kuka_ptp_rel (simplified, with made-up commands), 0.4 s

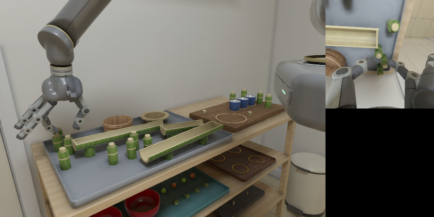R joints 7 55 14 77 -37 46 -50, 773 -7 108, 20 -8 -98, 56 82 5, 44, tips 0 -35 176, 30 125 157, 0 33 178, -30 125 157. Torso joints 845. Base. Camera 240 514 355, 33 -90 -29, -94 -33 -4

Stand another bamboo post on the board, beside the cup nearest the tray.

PTP_REL {A1 -0.20, A2 1.28, A3 -0.31, A4 -0.38, A5 -0.01, A6 -1.02, A7 0.55}
GRIP(44.3)
